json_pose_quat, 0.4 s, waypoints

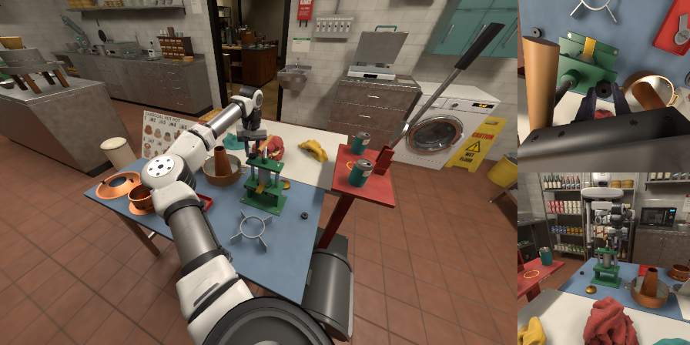R 838 110 266, 1 0 -100, -25 97 0, 28. Base. Head 7 41. Camera 254 10 676, 75 9 -66, 12 -99 0
{"arm": {"position": [0.838, 0.110, 0.266], "rotation": [0.004, -0.126, 0.992, 0.001], "gripper": 0.028}, "base": [0.000, 0.000, 0.000], "head": [0.123, 0.715]}

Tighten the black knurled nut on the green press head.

{"arm": {"position": [0.837, 0.110, 0.266], "rotation": [0.005, 0.113, 0.994, -0.001], "gripper": 0.043}}
